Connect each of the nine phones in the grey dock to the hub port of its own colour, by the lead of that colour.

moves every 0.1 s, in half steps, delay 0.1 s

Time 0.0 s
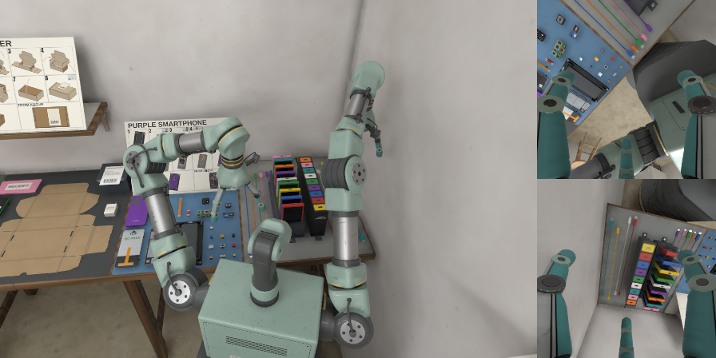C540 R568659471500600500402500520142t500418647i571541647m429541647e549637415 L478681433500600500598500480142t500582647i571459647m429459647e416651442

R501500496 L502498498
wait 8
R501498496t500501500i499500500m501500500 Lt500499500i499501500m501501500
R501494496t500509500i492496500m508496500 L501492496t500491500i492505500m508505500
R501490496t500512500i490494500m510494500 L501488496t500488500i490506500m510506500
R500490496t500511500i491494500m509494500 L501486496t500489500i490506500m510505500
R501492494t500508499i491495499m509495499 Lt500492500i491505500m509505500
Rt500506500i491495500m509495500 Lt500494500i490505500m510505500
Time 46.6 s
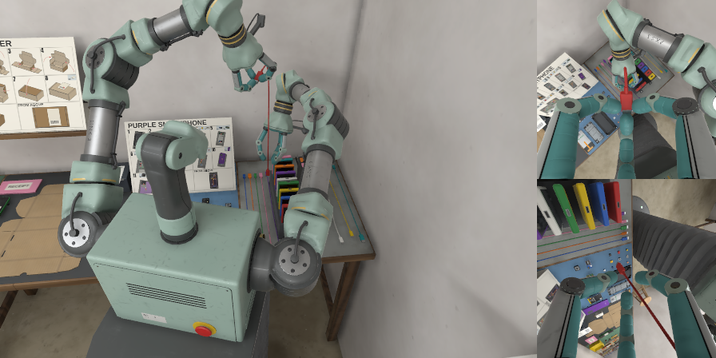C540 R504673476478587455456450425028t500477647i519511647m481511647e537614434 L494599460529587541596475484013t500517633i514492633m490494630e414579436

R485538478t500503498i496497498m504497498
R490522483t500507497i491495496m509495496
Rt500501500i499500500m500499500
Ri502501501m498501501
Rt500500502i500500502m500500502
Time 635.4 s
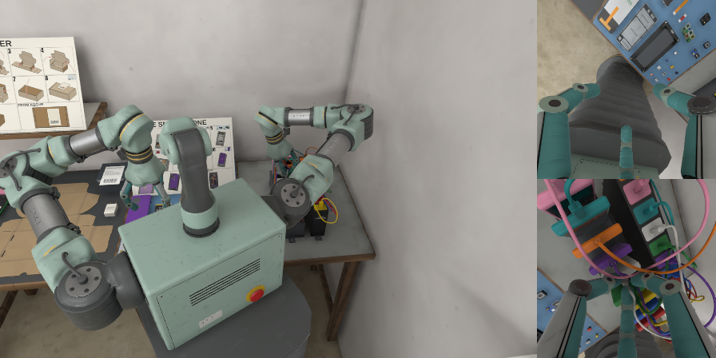C540 R520702496530595504559484421012t500484647i514508646m493506644e566633469 L426665417500600500514500599081t500548646i542476646m458475647e362631402

R495466491m498501500
R495460489m505498498
R495460489
hold
R497482494
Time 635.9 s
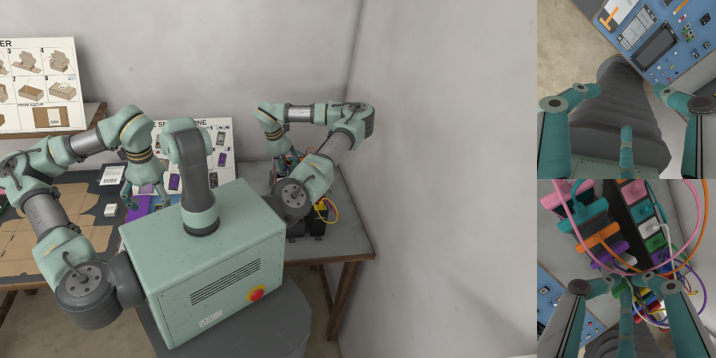C540 R519697495530595504559484421020t500483647i514509646m483509647e566631468 L426665417500600500514500599081t500548646i542476646m458475647e362631402

hold
hold
hold
hold
hold
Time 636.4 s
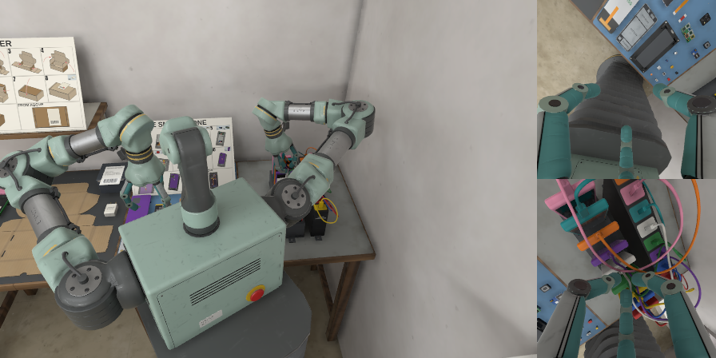C540 R519695495530595503559484421019t500483647i514509647m485508647e566630468 L426665417500600500514500599081t500548646i542476646m458475647e362631402

R500490496t500498500i502501500m499501500
R498484498t500496500i504502500m497502500
R499474506t500494500i506503500m495503500
R502470516
R506474530m497502500
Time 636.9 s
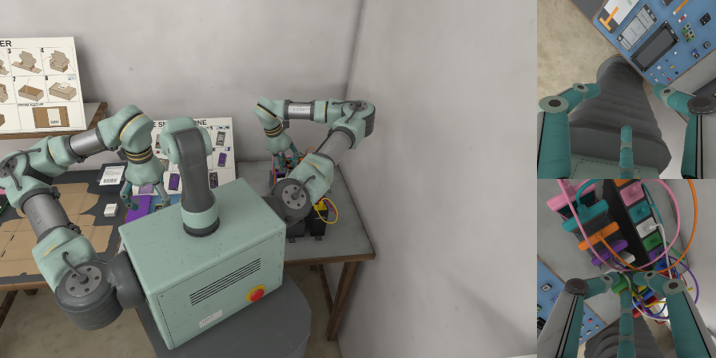C540 R519694495530595504559484421025t500479647i518510646m482510647e566630468 L426665417500600500514500599081t500548646i542476646m458475647e362631402

R509484537
R508492535
R507496525
R504496514
hold
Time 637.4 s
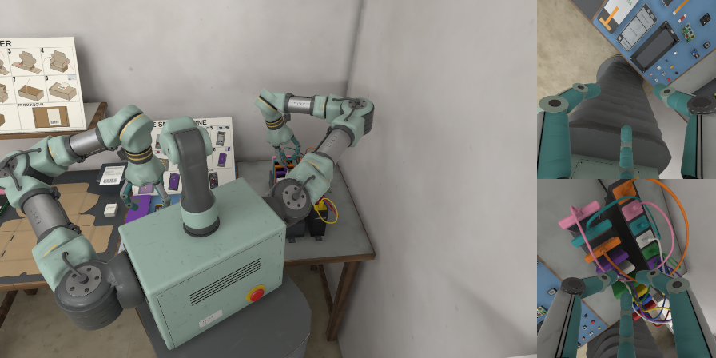C540 R520691501530595503559484421031t500477647i521512647m479512647e565628469 L426665417500600500514500599081t500548646i542476646m458475647e362631402

hold
hold
R498498498500500502500t500505500i496498500m504498500
R498498502500500504500t500506500m505497500
R499500504499500508500t500506500i496498500
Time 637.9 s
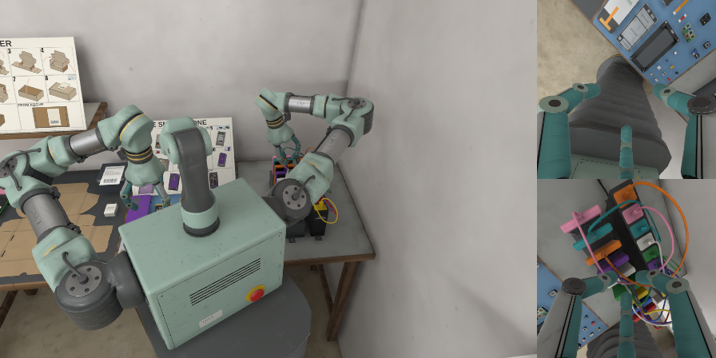C540 R520691502530595504559484421028t500479647i519511647m481511647e565628469 L426665417500600500514500599081t500548646i542476646m458475647e362631402

R499500508499500510500i496497500m504498500
R497500508500502512500t500504498i496498498m504498498
R497502510500502512500t500501500i497499500m502499500
R495500509500502514500
R495500511500500514500i500500501
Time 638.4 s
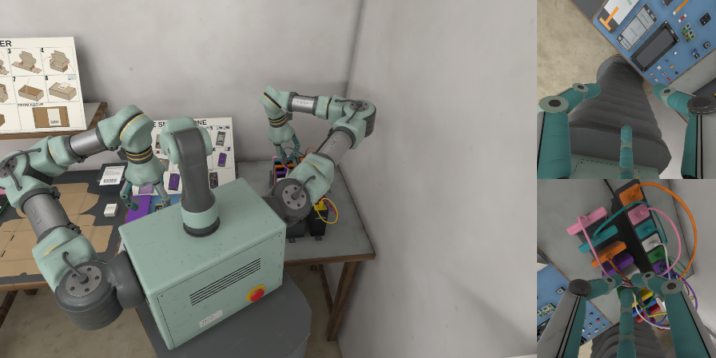C540 R519692505524597503559488420016t500485646i514508646m486508646e567630468 L426665417500600500514500599081t500548646i542476646m458475647e362631402

R497500508500500514500
R497502510500500512500
R499508508499502510500
R497514506
R498522502499500504500
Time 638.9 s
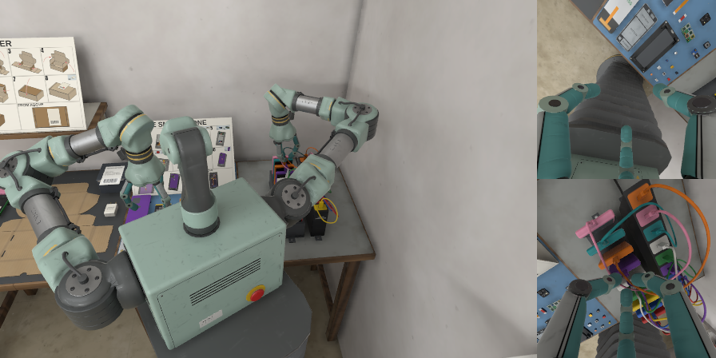C540 R519693507515599502560492420017t500484647i514508647m486508647e568632467 L426665417500600500514500599081t500548646i542476646m458475647e362631402

R500526500i499499500
R501528496500500502500
R501524494
R503520492
R501512492m501500500
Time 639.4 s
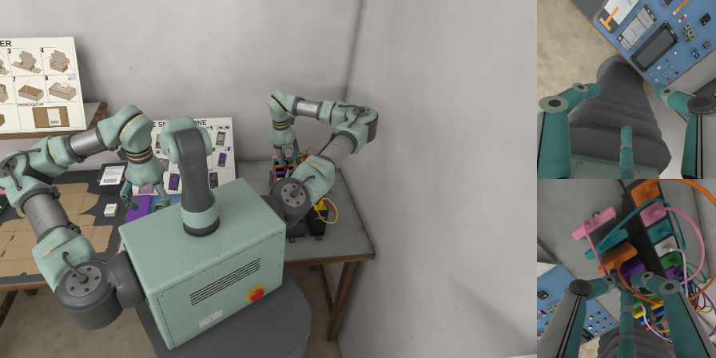C540 R519698507514599501560493420016t500484647i513508647m486508647e569634467 L426665417500600500514500599081t500548646i542476646m458475647e362631402

R501506492
hold
hold
hold
R499498494t500501500m500499500
R501498492t500505498i495497498m505497498
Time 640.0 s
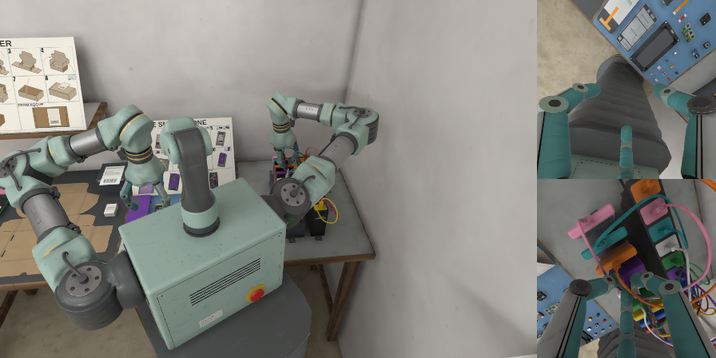C540 R519700507514599502560493420015t500484647i513508647m487508647e570635467 L426665417500600500514500599081t500548646i542476646m458475647e362631402

R500498488t500508496i491495495m509495495
R502498486t500509496i489494494m511494494
R500498488
hold
Rt500495502i503503502m497502502
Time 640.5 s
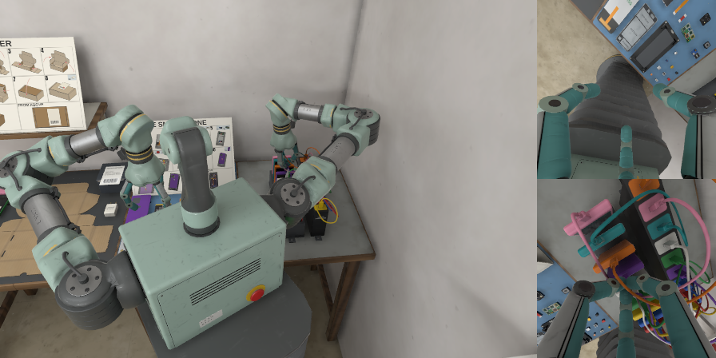C540 R519700505514599502560493420000t500492644i507503644m492504644e570635466 L426665417500600500514500599081t500548646i542476646m458475647e362631402

Rt500499501i499500500m501500500
Rt500500503i500501503m496503503
Rt500502502m497503502
Rt500503501i498500502
Rt500505500i496498500
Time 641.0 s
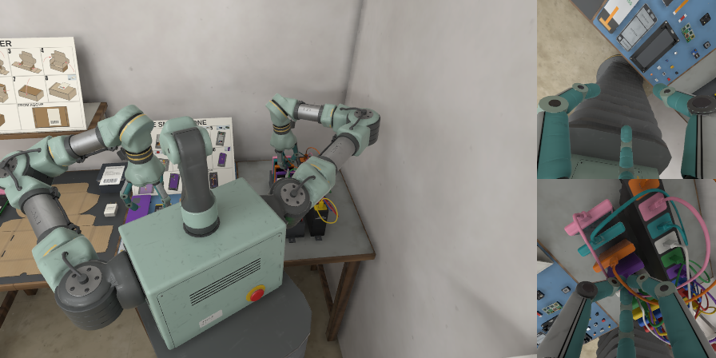C540 R519700505514599502560493420005t500491647i509505647m489506646e570635466 L426665417500600500514500599081t500548646i542476646m458475647e362631402

Rt500505500i495497500
Rt500506499i495497499
Rt500506499i494496499
Rt500503499i497497498m501499500
Rt500506497i492494495m506496497
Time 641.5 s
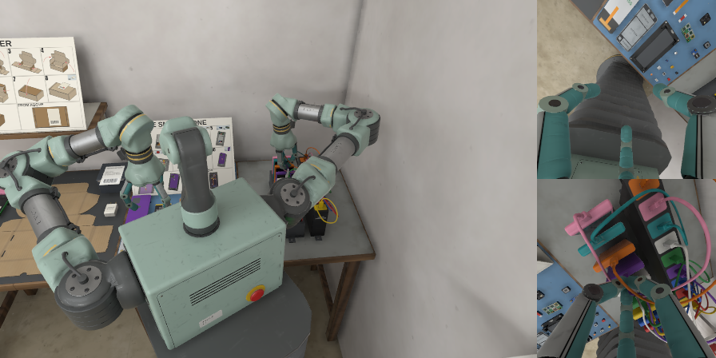C540 R519700505514599502560493420001t500495648i506505648m489507647e570635466 L426665417500600500514500599081t500548646i542476646m458475647e362631402

Rt500510495i488491492m510494495
Rt500511494i486490491m511493494
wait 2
R500500498t500508496i490492494m507496497
R500502500i489492493m507496496
R500506500
R500508500i490493494m506496497
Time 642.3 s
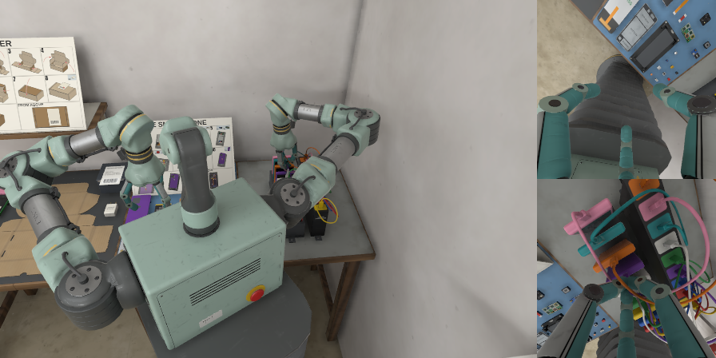C540 R519700505514599502560493420000t500496648i505505648m491505646e570635466 L426665417500600500514500599081t500548646i542476646m458475647e362631402

R500510498i489492493m507496496
R502510498t500509495i488491493m508495496
Rt500510495i487490492m509494495
Rt500511494i486490491m510494494
hold
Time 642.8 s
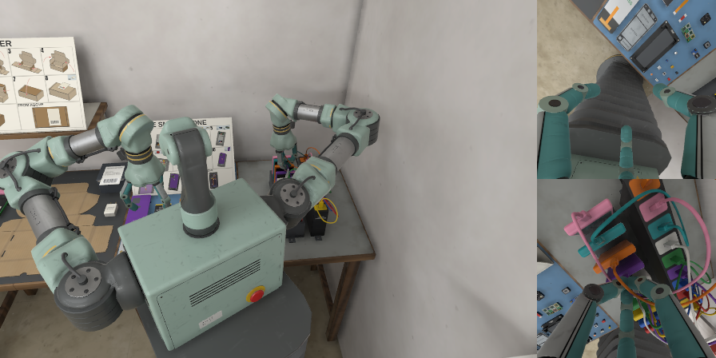C540 R519701505514599502560493420000t500496647i505505648m491506646e570635466 L426665417500600500514500599081t500548646i542476646m458475647e362631402

hold
R502512498
R502516498
R502520498
R504524498
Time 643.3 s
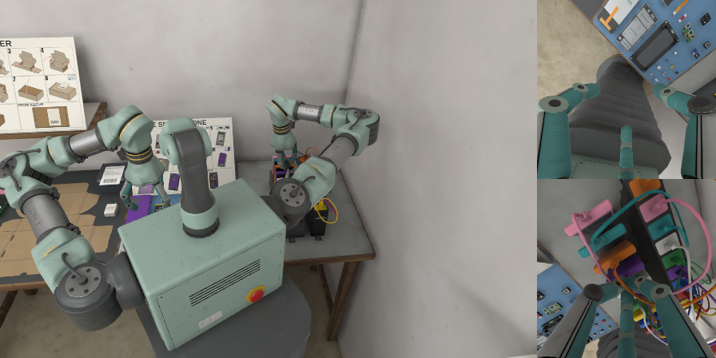C540 R519701505514599502560494420000t500496647i505505648m491506646e570635466 L426665417500600500514500599081t500548646i542476646m458475647e362631402

R504526498
hold
hold
hold
R506528497
R507528495
